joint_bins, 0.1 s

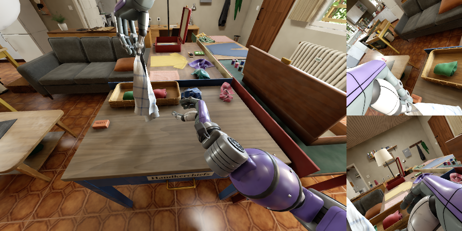R joints 47 38 -43 141 -20 -66 120, 498 -57 985, 64 68 -37, 77 -60 22, 40, tips 15 19 124, 21 74 126, 4 74 125, -12 75 122. L joints 150 5 -101 60 83 -115 94, 583 71 1157, -13 12 -98, -60 -80 -2, 0, tips 15 -41 125, 22 -50 126, 4 -47 126, -12 -47 122. Torso joints 383. Base. Head -5 45. Camera 182 -7 1265, 70 -6 -71, -9 -100 0

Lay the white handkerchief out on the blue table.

125 114 123 126 111 117 128 106 128 128 128 128 128 128 128 128 128 128 128 128 127 126 128 124 128 127 131 1 128 128 128 128 128 128 128 128 128 128 128 128 128 128 128 128 128 128
